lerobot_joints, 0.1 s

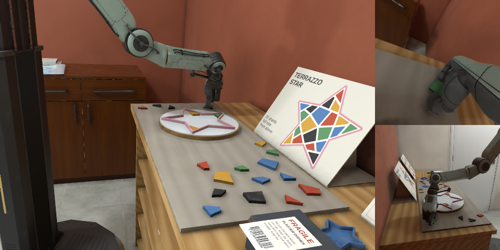R joints -28 32 53 33 -67 -66, 583 400 15, 0 0 -100, 7 100 0, 27, tips 22 24 129, 22 88 131, 8 52 89, -13 49 79. Torso joints 784. Base. Camera 564 -989 409, -5 94 -34, 99 8 7
{"j1.pos": -28.3, "j2.pos": 32.0, "j3.pos": 52.5, "j4.pos": 33.4, "j5.pos": -66.8, "j6.pos": -66.2, "grip.pos": 23, "thumb_x.pos": 22.3, "thumb_y.pos": 24.1, "thumb_z.pos": 128.9, "index_x.pos": 22.2, "index_y.pos": 88.1, "index_z.pos": 130.5, "middle_x.pos": 8.1, "middle_y.pos": 52.0, "middle_z.pos": 89.2, "ring_x.pos": -13.3, "ring_y.pos": 48.5, "ring_z.pos": 79.4, "t1.pos": 783.9, "forward.pos": 0.0, "left.pos": 0.0, "turn_left.pos": 0.0}

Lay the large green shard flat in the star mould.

{"j1.pos": -28.3, "j2.pos": 32.1, "j3.pos": 52.1, "j4.pos": 33.6, "j5.pos": -66.3, "j6.pos": -66.5, "grip.pos": 18, "thumb_x.pos": 22.3, "thumb_y.pos": 29.1, "thumb_z.pos": 128.9, "index_x.pos": 23.2, "index_y.pos": 83.1, "index_z.pos": 130.5, "middle_x.pos": 8.2, "middle_y.pos": 52.3, "middle_z.pos": 89.0, "ring_x.pos": -13.3, "ring_y.pos": 48.9, "ring_z.pos": 78.9, "t1.pos": 783.9, "forward.pos": 0.0, "left.pos": 0.0, "turn_left.pos": 0.0}
